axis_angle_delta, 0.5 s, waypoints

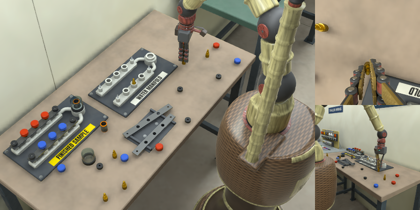R 546 -124 941, 0 1 -100, -42 91 0, 10. Base. Camera -358 1042 2297, 44 -48 -76, -74 -67 0

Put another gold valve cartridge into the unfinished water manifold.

position: 3.2 8.3 6.0; rotation: -0.92 -0.31 0.25 0.1; gripper: 0.0
base: 0.0 0.0 0.0
